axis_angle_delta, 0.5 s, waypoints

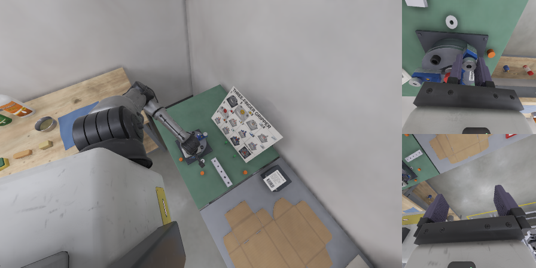R 318 -408 697, 0 0 -100, 0 -100 0, 94. L 208 282 119, 0 0 -100, -100 -6 0, 27. Base. Head 70 66. Camera 180 56 918, 14 38 -91, 94 -34 0

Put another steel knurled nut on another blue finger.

right position: 0.0 0.0 0.1
left position: 0.0 0.0 -0.2; rotation: 0.00 0.00 -1.00 61.5; gripper: 1.3
base: 0.0 0.0 0.0
